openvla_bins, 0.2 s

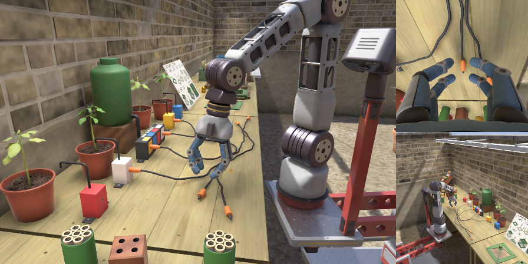R 25 100 758, -17 96 23, 93 23 -29, 29, tips 18 -23 147, 18 22 146, -18 22 146, -18 -22 146. Base. Camera 409, -1 -95 -33

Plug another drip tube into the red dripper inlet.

125 139 130 140 131 111 40 128 132 126 128 120 125 128 120 125 128 136 125 128 128 128
